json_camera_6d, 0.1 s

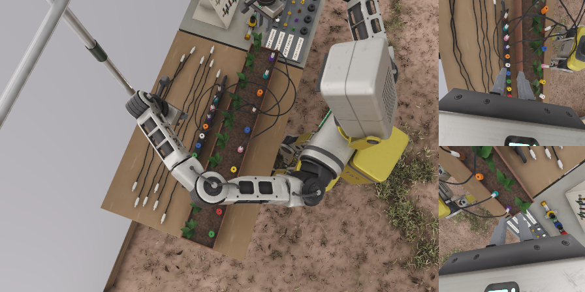R 161 -439 921, 9 27 96, -68 -69 26, 24. L -132 -111 869, 38 -1 92, 80 50 -33, 24. Base. Camera 1135, 0 -20 -98
{"right": {"position": [0.161, -0.439, 0.921], "rotation": [-0.729, 0.674, -0.117, -0.678, -0.688, 0.259], "gripper": 0.024}, "left": {"position": [-0.132, -0.111, 0.869], "rotation": [0.464, -0.864, -0.197, 0.800, 0.504, -0.327], "gripper": 0.024}, "base": [0.000, 0.000, 0.000]}

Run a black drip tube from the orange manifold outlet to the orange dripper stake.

{"right": {"position": [0.159, -0.438, 0.920], "rotation": [-0.728, 0.675, -0.115, -0.678, -0.687, 0.260], "gripper": 0.024}, "left": {"position": [-0.133, -0.109, 0.870], "rotation": [0.463, -0.864, -0.199, 0.799, 0.504, -0.328], "gripper": 0.024}, "base": [0.014, 0.001, 0.093]}
